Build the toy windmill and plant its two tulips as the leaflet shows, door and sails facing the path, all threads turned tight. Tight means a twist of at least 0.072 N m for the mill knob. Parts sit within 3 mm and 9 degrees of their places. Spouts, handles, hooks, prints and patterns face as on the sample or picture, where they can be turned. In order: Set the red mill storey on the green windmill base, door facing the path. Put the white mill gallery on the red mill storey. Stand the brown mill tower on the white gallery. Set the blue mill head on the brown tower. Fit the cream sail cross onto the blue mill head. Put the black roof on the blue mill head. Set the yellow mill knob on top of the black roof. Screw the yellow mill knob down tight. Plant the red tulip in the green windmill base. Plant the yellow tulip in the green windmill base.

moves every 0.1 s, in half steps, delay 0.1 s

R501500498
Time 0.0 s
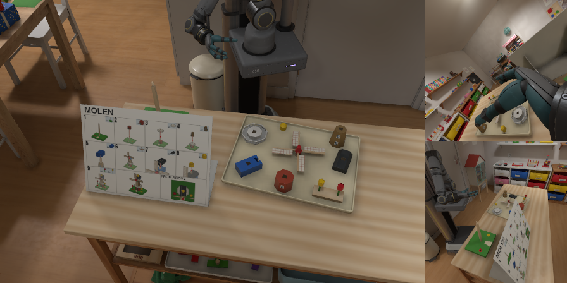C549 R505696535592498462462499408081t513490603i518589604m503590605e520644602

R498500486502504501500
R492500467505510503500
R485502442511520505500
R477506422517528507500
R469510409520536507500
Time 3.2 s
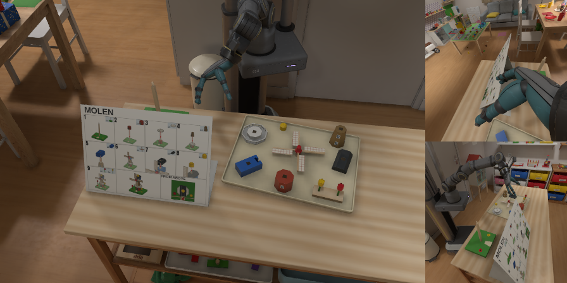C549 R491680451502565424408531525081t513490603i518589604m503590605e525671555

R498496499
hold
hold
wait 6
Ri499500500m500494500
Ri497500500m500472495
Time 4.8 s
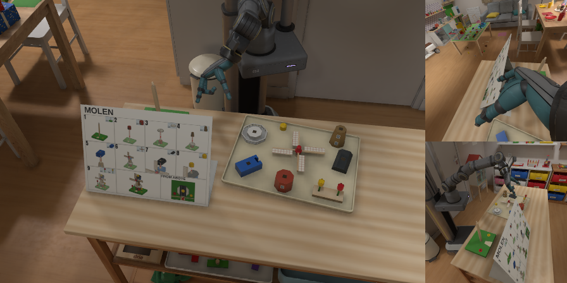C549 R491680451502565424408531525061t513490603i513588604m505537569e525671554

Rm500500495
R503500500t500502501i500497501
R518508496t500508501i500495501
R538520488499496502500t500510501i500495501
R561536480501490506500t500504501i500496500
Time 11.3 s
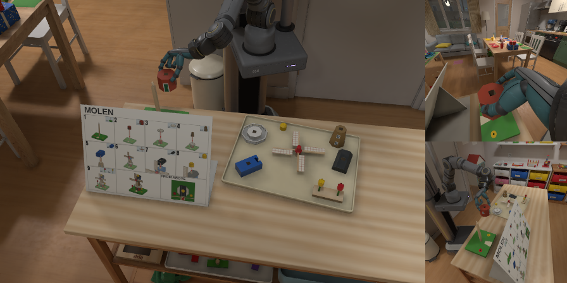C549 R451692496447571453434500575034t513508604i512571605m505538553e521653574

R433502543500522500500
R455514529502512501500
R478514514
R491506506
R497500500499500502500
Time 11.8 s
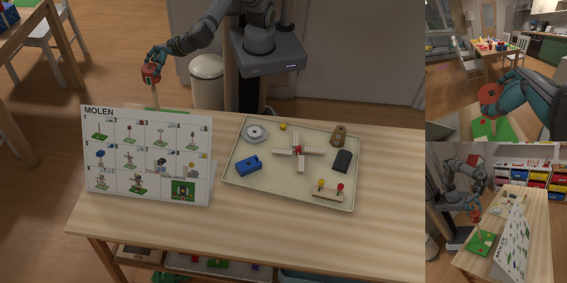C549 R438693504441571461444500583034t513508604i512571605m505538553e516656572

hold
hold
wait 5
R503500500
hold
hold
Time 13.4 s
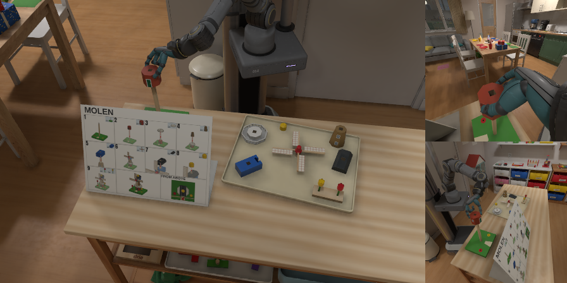C549 R438696504441570460444501583034t513508604i512571605m505538553e516656572

R500538500
R500546500
R500558500
R500570500
R500578500
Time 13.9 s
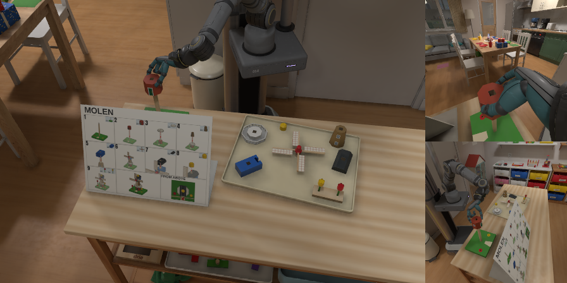C549 R438706504441570460444501583034t513508604i512571605m505538553e516658571

R501582498
R501582498
R500582500
R500582500
R502584501
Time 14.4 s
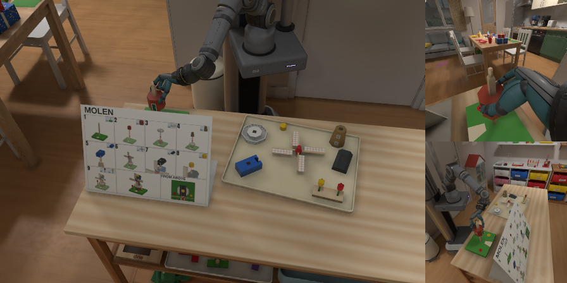C549 R438726504441570460444500583034t513508604i512571605m505538553e513663565

R501582498t500518498
R502574501
R500560500
R502544501
R501532498t501514499i502487499
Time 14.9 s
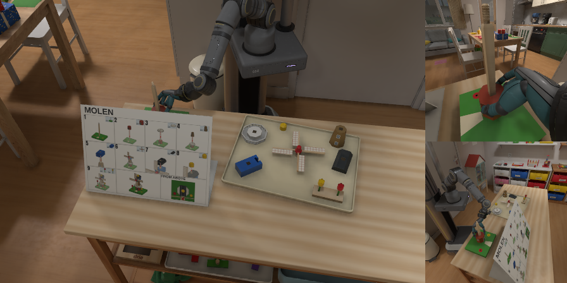C549 R438742504441570460444500583034t512508604i512571605m505538553e512669561

R501518498t500505500i500496500
Rt500499500i499500500
Rt500498500i500501500
Rt500498500i500501500
Rt500498500i500502500
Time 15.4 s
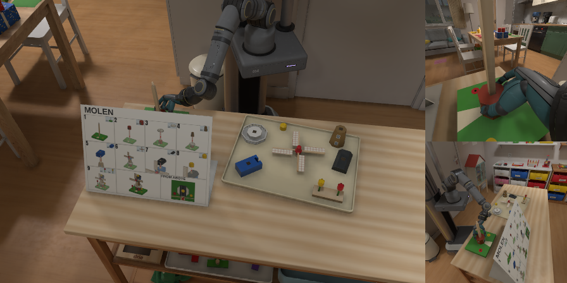C549 R438747504441570460444501583037t512506604i512573605m505538553e511671559

R500498500t500496500i500504500m500500501
Rm500499504
Ri500502500m500500505
Rm500500505
Rt501499500m500500505
Rm500499504
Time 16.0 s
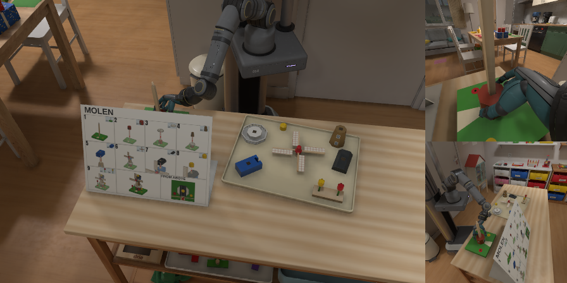C549 R438747504441570460444501583043t512502604i513577605m505537559e511671560

hold
hold
R507486505m500500501
R516472509500498500500
R528466513500490500500
R539466511500482500500
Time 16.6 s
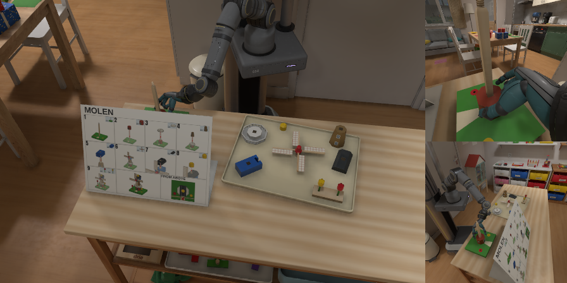C549 R440744505442570460444501583043t513501605i513577605m505536562e512669561

R551470512500472500500
R561474511500466500500
R570478508500460500500
R577478506500458500500t500502500i500498500
R582480502500458500500
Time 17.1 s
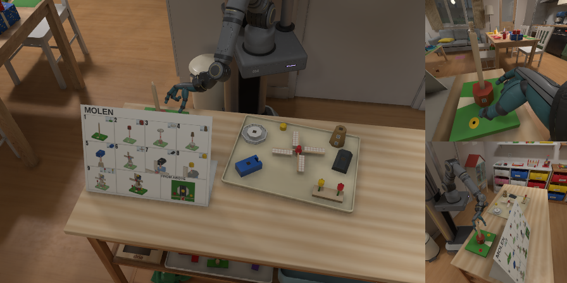C549 R453737507453570446425500566043t513501605i513577605m505536562e519657570

R586482500500458500500t500508500i500492500m500500498
R590486495497458500500t500501500i500499500m500501500
R593490490497458500500t500506500i500494500m500500499
R595494487500458500500t500499500i500501500m500500501
R596498482500458500500
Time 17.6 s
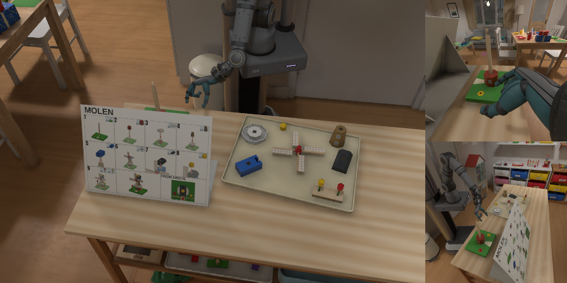C549 R475734506473569433407500537034t513507605i513571605m505537562e527648580

R596502480500458500500i500503500
R597506478498456499500
R596510475498456499500
R596516472497456500500
R591524469497458500500
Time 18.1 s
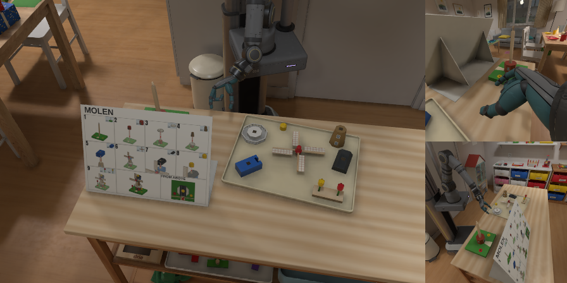C549 R498735500497568427400500504038t513505605i513574606m505537562e532645586

R588530469498458499500
R582534470498458499500
R577540471498458499500
R565544475498460499500
R554546479498462499500
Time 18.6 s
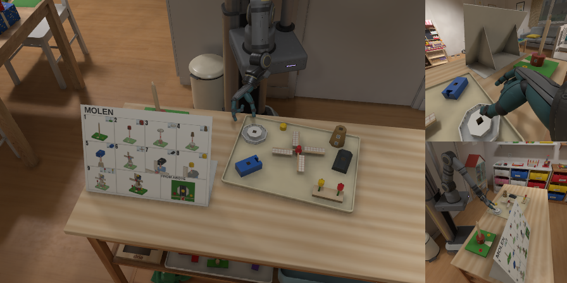C549 R519744493524567430405500468038t513505605i513574606m505537562e531649578

R539544486498472499500
R527538490498480499500
R513524495
R507510497
R501502498
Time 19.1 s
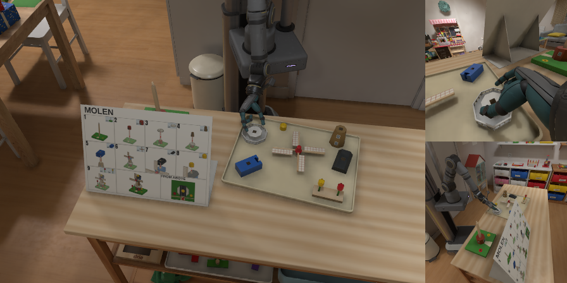C549 R526751491534567434411500455038t513505605i513574606m505537562e528653572

hold
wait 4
R497500500
hold
hold
hold
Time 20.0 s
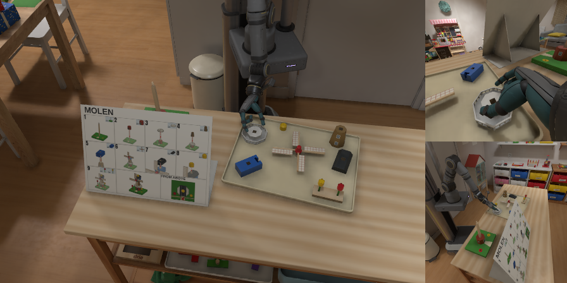C549 R525751491534567434411500455038t513505605i513574606m505537562e528653572

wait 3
R501516498e489512487
R501532498
R498540499
R500536500
R500522500
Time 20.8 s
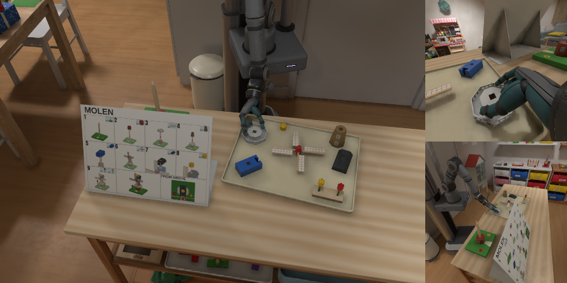C549 R525757491534567434411500455038t513505605i513574606m505537562e525657567

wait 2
Rt500502500i500498500
R500500500t500505500i500496500
Ri500496500
Rt500504500i500496500
Rt500501500i500498500
Rt500507500i501492500m500500498
Rt500514499i501486499m500500497
Rt501516498i501484498
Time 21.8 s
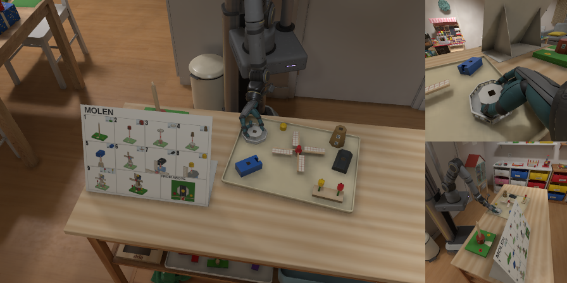C549 R526759491534567434411500455032t513509605i513569606m505537561e525658566

Rt501518498i501484498m500500497
Rt501518497i501483497
Rm500500497
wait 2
R497482500m500500498
R492460501
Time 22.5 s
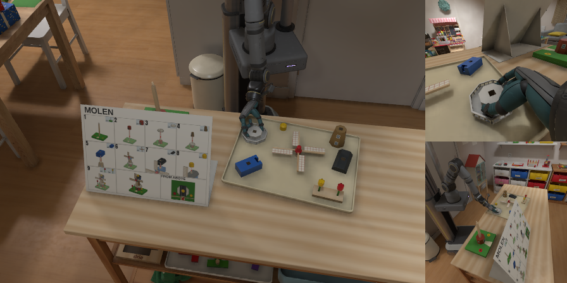C549 R526758491534567434411500455030t513510604i512569605m505537556e525658566

R477438505500496500500
R458424514500494500500i502483498m500501498
R433416521500492500500
R417412527500490500500
R407412527500490500500
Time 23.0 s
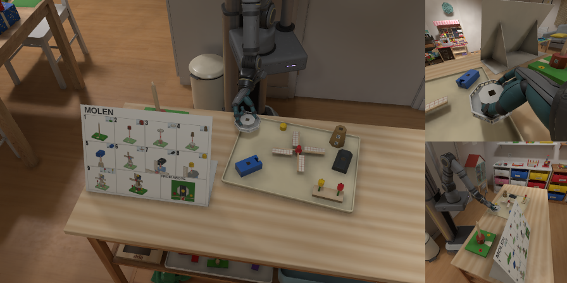C549 R517743494537566435413500451031t513510604i512569605m505538553e526649579

R401416528502492501500
R399418524502494501500
R398420523
R394422521500496500500
R394424518
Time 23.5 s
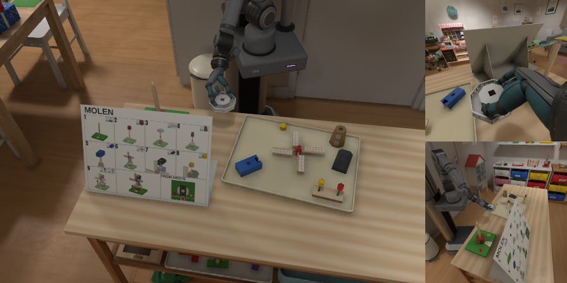C549 R494724500540567437415500447031t513510604i512569605m505538553e526643595

R391426516500496500500
R390428513
R390432510
R388436509
R383442505502500501500
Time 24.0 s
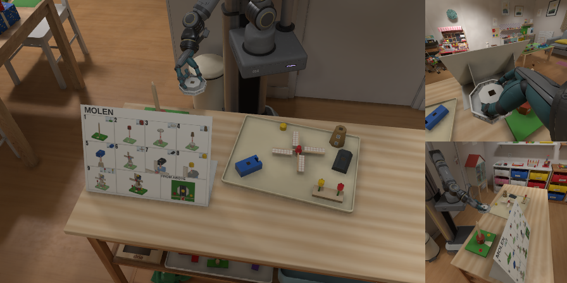C549 R466705504541566438417500445031t513510604i512569605m505538553e520644597

R380448503
R382462500
R391480498500500500500
R415500499e437538482
R441514500e451530490
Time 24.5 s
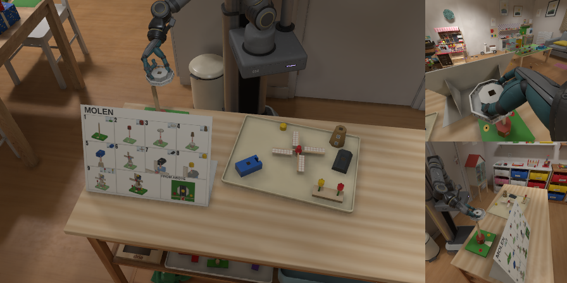C549 R443698504541567439417501444031t513510604i512569605m505538553e509650593

R467514501
hold
hold
hold
Rt500517498
hold
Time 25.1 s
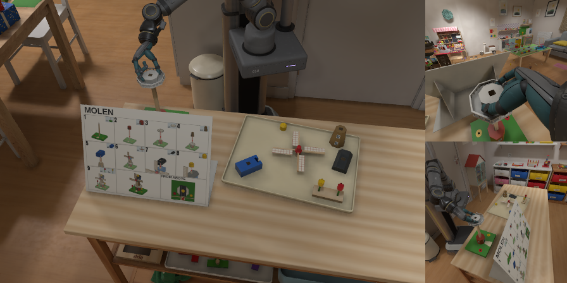C549 R437700505541567438417500445031t513510604i512569605m505538553e502654592

hold
R504498498
hold
hold
hold
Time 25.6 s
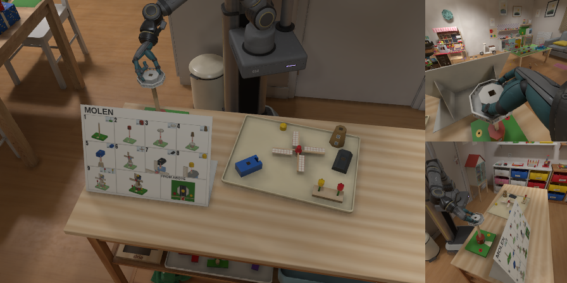C549 R437700505541567438417500445031t512510604i512569605m505538553e502654592

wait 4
R501508498
R501516496500500497500
R501524496
R501530498
R502534501
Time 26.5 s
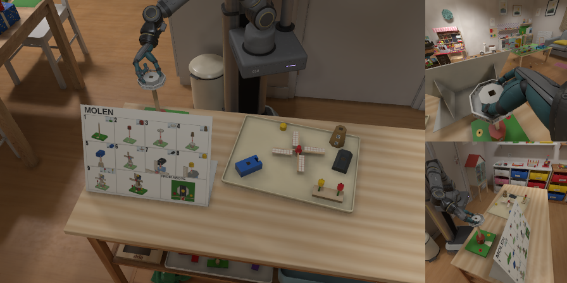C549 R437702504542566438417501445031t512510604i512569605m505538553e502654591

R502534501
R501538498
R501546498
R501560498
R501570498
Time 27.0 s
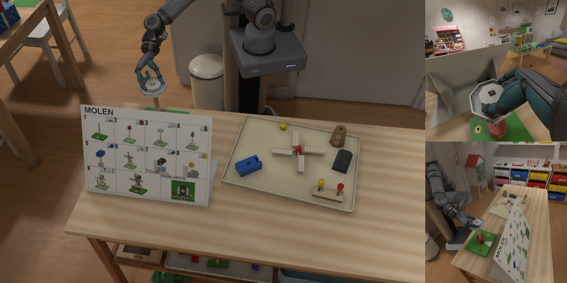C549 R437713504542566438417501445031t512510604i512569605m505538553e499657591

R501576498e469524502
R500578500
R500578500t503517498
R500576500
R501566498
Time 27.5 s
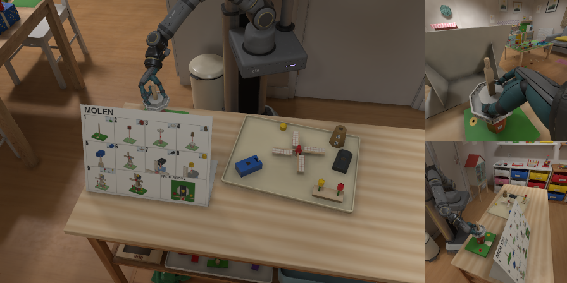C549 R437728504542566438417501445031t512510604i512569605m505538553e493662591

R500554500
R501540498
R501528498t500513499i501487499
R501516498t500504500i500496500
Rt500499500i500501500
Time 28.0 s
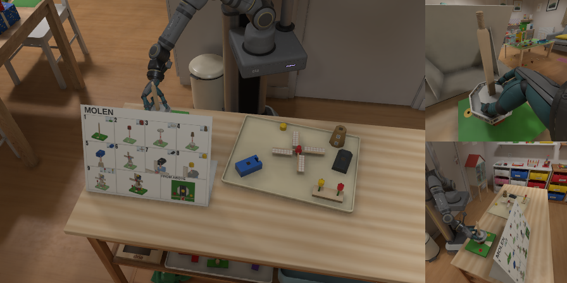C549 R437740504542566438417501445031t513510605i512569605m505538553e488667591

Rt500499500i500501500
Rt500499500i500502500
Rt500498500i500502500
Rt500497500i500503500
Rt500497500
Rm500499504
Rt500499500m500500505
Rm500500505
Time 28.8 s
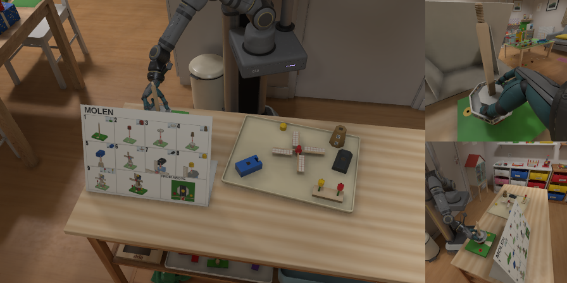C549 R437741504542566438417501445038t513505605i512574605m505537554e488668590

Rm500500503
Rm500499502
hold
R500496500
R500478500
R496454499497500500500
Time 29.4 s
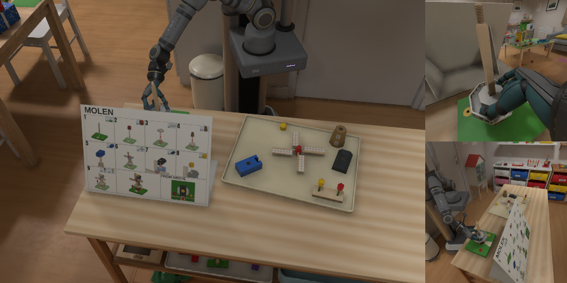C549 R437741504542566438417501445038t513505605i512574605m505536560e488668590

R489428502492498504500m500500501e515478513
R481408506488496506500m500500502e516476519
R482390512486492510500e518472523
R490380517484490508500t500501500i501498500m500500502
R507378522481488506500m500500501
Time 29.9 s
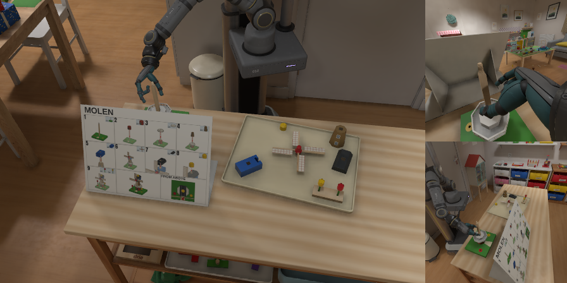C549 R434722506541563434419493442038t513504605i512574605m505536562e492662593

R528390523479486502500t500507500i501493500m500500499
R558414512475484497500t500503500i500498500m500501500
R583442498473484490500t500504500i500495500
R606472479470486486500t499500500i499501500m500500501
R618496466472488485500e522482513
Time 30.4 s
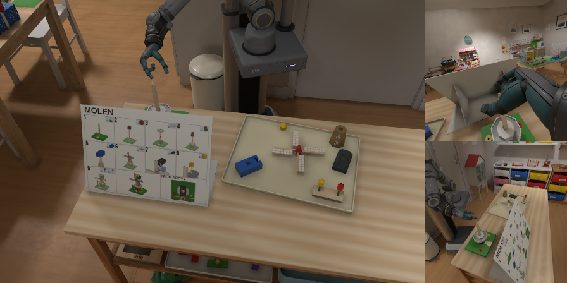C549 R445701508549550429425483436031t513509605i513568605m505537562e499654599

R623512458473490486500t500499500
R625520456476494485500i500501500
R623524458479498488500
R625528459484500488500
R625530462489502492500
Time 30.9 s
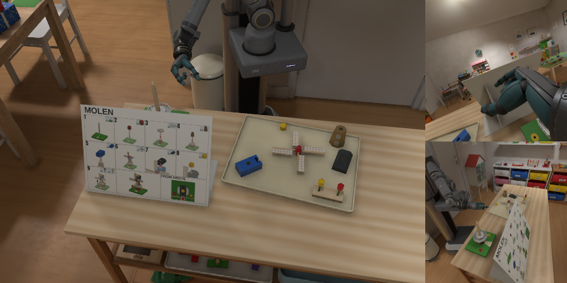C549 R473703499557529423426478437032t513508605i512570605m505537563e504651599

R626532464492504494500
R625532469495506497500
R626534472497508500500
R628534476500510503500
R630534480501512506500
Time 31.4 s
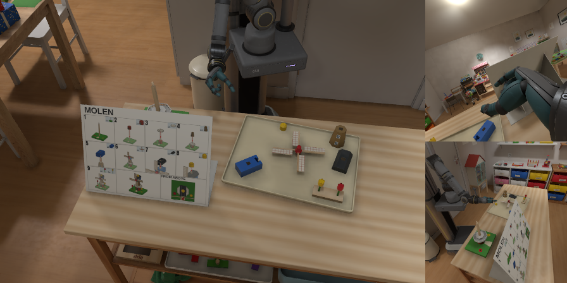C549 R502711491554523419423477441032t513508605i512570605m505537563e509649594

R629534484504512508500
R628532486506512512500
R629530488510514514500
R629526491510516517500e532512449
R631524492510516517500
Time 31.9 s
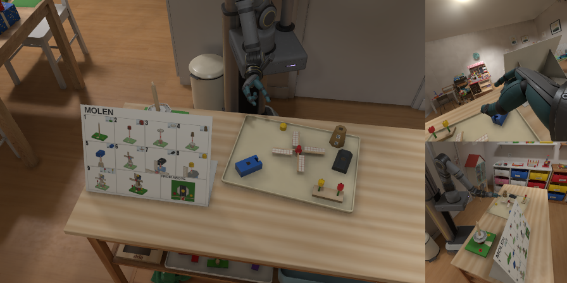C549 R532718487544531416419472448032t513508605i512570605m505537563e516649584

R631520492512516518500
R632516493514518515500
R633514492515518510500
R633516492515518503500e554546428
R632520491516518494500e557556427
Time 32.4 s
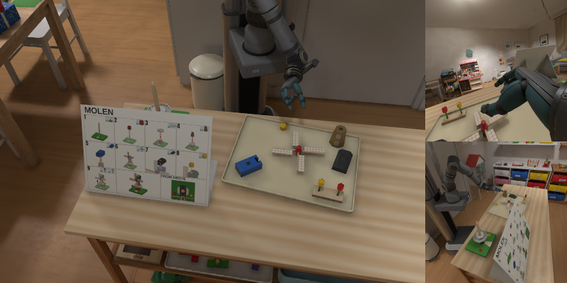C549 R562722485528543414416468456032t513508605i512570605m505537563e526655570

R627530490516518484500e561564428
R623542489516518474500e566570434
R609556492515514469500e564574445
R593564493513512468500e556572456
R568558494510508473500
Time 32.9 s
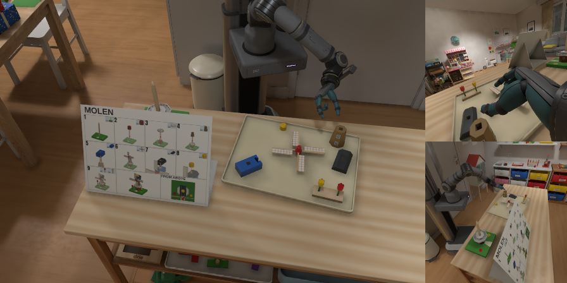C549 R590732483524549417407487465032t513508605i512570605m505537563e540670554

R547548496508506479500
R523528499
R509512501502500494500
hold
hold
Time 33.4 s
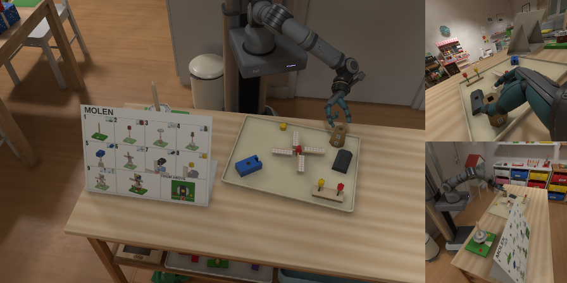C549 R599740483527550418405500468032t513508605i512570605m505537563e546679549

R498498499
hold
R498498499
hold
R496498499
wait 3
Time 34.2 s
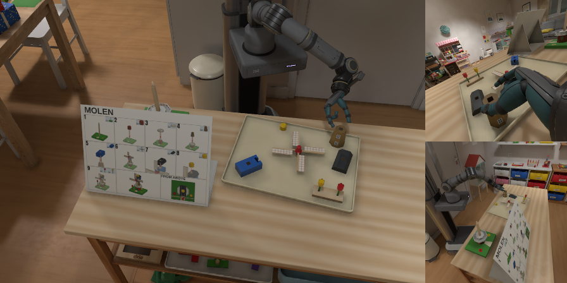C549 R599740482528550418405500468032t513508605i512570605m505537563e546679549

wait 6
R499500502
hold
hold
hold
R502516494
R504532488t500502500i500498500
R503542485t500504500i500495500
R501536488t500504500
